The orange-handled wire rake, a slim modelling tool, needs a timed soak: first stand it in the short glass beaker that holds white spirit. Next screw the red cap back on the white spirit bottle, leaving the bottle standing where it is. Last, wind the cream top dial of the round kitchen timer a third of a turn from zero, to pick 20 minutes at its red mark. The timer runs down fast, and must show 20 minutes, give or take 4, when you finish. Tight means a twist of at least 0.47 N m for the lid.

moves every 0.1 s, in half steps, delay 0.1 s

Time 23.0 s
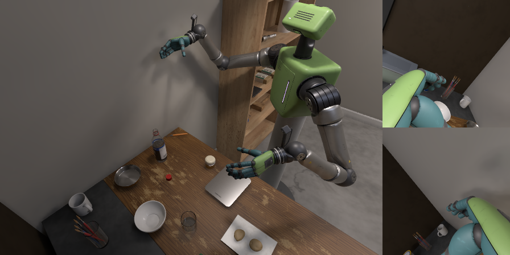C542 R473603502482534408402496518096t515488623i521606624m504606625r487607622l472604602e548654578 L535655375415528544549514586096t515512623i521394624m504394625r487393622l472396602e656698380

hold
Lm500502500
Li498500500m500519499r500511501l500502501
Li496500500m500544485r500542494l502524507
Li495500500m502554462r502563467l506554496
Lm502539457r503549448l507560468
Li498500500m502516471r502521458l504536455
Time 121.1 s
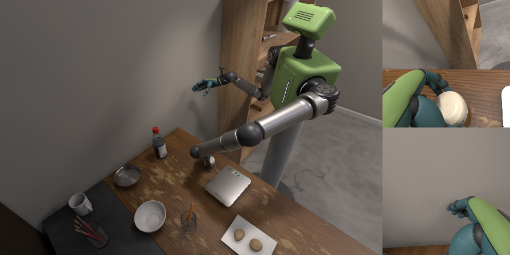C542 R505681536430545444440505580096t515487623i521606624m504607626r487607622l473603603e619710564 L517744445521598497484500401062t524500624i525422625m505423624r490457556l478459551e550640390

Lt494499500i499491500r500501504l501501505
L500496500t496496500m501496500r500501506l501501504
L500474500t498496500r500501505l501501504e506488483
L499450497r500501503l500500502e512480468
L502430492502494496500r500500502l500500501e519476454
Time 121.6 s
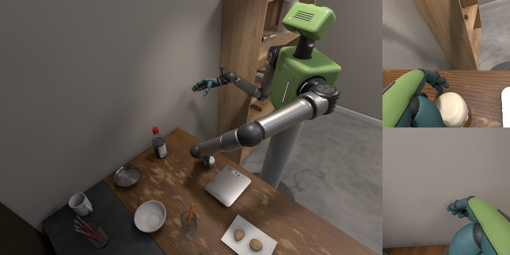C542 R505681536430545444440505580096t515487623i521606624m504607626r487607622l473603603e619710564 L517741445521598496484500401077t516500624i524408626m506408625r490460564l479461558e551639389

L506422483501488487500l500500501e523474449
L510432463502478477500
L515450449503468469500
L518460442504462462500
L518466442504462462500e534500454
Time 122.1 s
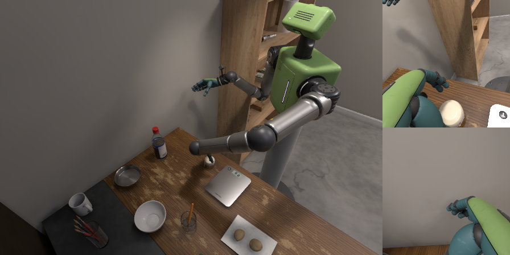C542 R505681536430545444440505580096t515487623i521606624m504607626r487607622l473603603e619710565 L520724438535593503501503400076t515499624i524408626m507408625r490460566l479461560e557632376

L516470446504466467500e537508453
L515474452504472471500e533506462
L512478464502476477500
L509482471502482481500
L505490485501490489500
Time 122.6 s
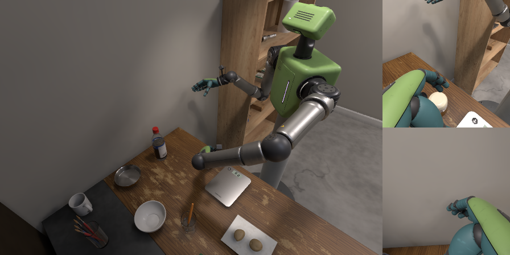C542 R505681536430545444440505580096t515487623i521606624m504607626r487607622l473603603e619710565 L525715425557579520531501405076t515499624i524408626m507408625r490460566l479461560e566632365

hold
hold
hold
hold
hold
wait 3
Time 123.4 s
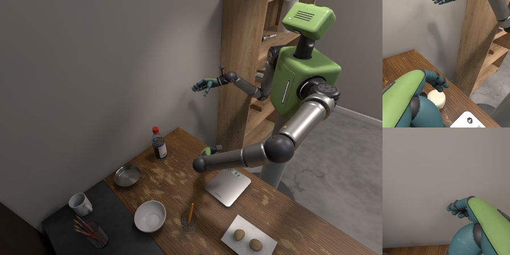C542 R505681536430545444440505580096t515487623i521606624m504607626r487607622l473603603e619710564 L526714423560577522535500406076t515499624i524408626m507408625r490460566l479461560e567632364

hold
hold
hold
hold
hold
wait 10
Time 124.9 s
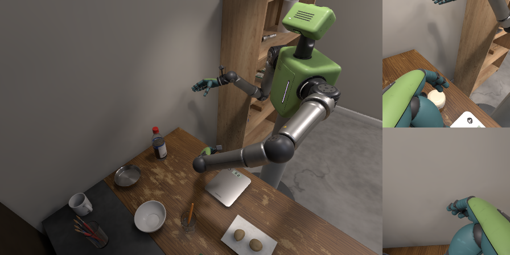C542 R505681536430545444440505580096t515487623i521606624m504607626r487607622l473603603e619710564 L526714423560577522535500406076t515499624i524408626m507408625r490460566l479461560e567632364

hold
hold
hold
hold
hold
hold
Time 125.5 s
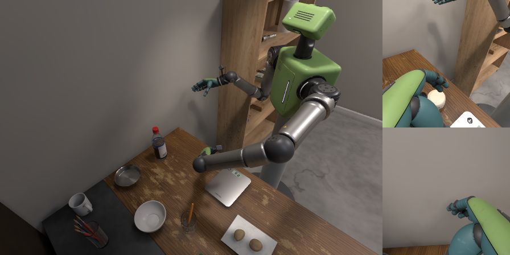C542 R505681536430545444440505580096t515487623i521606624m504607626r487607622l473603603e619710564 L526714423560577522535500406076t515499624i524408626m507408625r490460566l479461560e567632364

hold
hold
hold
hold
hold
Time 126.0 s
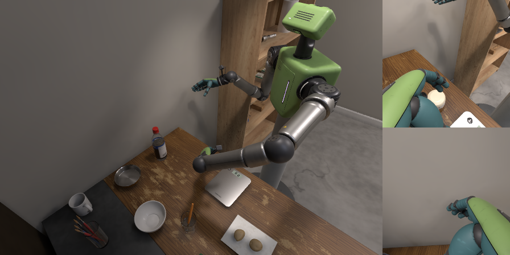C542 R505681536430545444440505580096t515487623i521606624m504607626r487607622l473603603e619710564 L526714423560577522535500406076t515499624i524408626m507408625r490460566l479461560e567632364

hold
hold
hold
hold
hold
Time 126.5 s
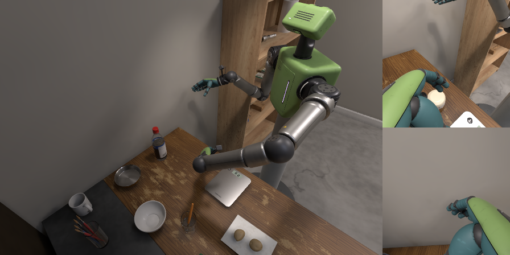C542 R505681536430545444440505580096t515487623i521606624m504607626r487607622l473603603e619710564 L526714423560577522535500406076t515499624i524408626m507408625r490460566l479461560e567632364

hold
hold
hold
hold
hold
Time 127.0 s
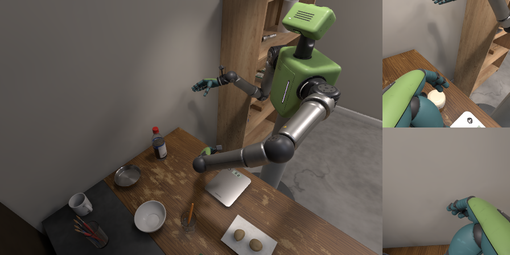C542 R505681536430545444440505580096t515487623i521606624m504607626r487607622l473603603e619710564 L526714423560577522535500406076t515499624i524408626m507408625r490460566l479461560e567632364

done
